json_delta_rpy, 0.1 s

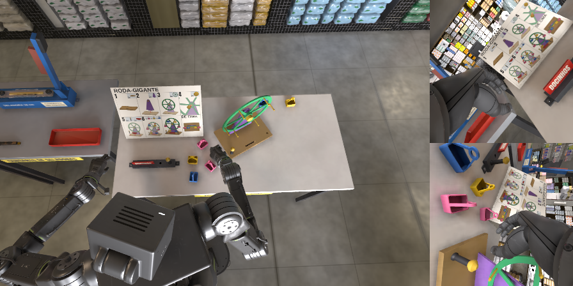R 366 -337 133, 45 -52 -73, 73 69 -5, 27, tips 12 20 105, 20 59 105, 6 59 105, -8 34 55, -18 32 50. L 496 178 161, 37 -10 -93, -78 51 -36, 28, tips 13 -19 104, 20 -59 105, 5 -60 105, -8 -34 55, -18 -32 50. Base. Camera 33 -164 1228, 33 -14 -93, -38 -93 1

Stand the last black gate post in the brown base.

{"right": {"position": {"x": 2.3, "y": 17.9, "z": 5.5}, "rotation": {"roll": 1.5, "pitch": 2.8, "yaw": 0.0}, "grip": 0.38}, "left": {"grip": 0.34}}
